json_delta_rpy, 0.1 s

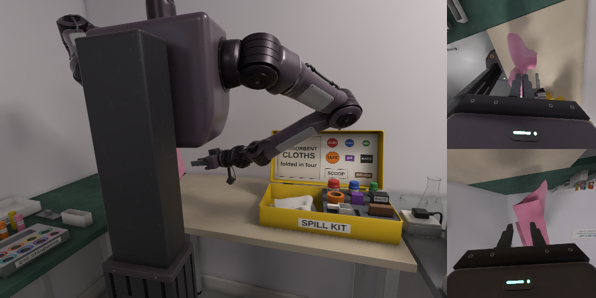R 372 73 187, 25 95 -19, -97 26 0, 36. L 357 167 363, 0 0 -100, 89 -45 0, 4. Base. Camera -511 -298 450, 94 27 -22, 27 -96 -5

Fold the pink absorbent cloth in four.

{"right": {"position": {"x": -0.5, "y": 0.7, "z": -1.2}}, "left": {"position": {"x": 0.5, "y": -0.5, "z": 1.2}, "rotation": {"roll": 0.0, "pitch": 0.0, "yaw": 3.5}, "grip": 0.00}}
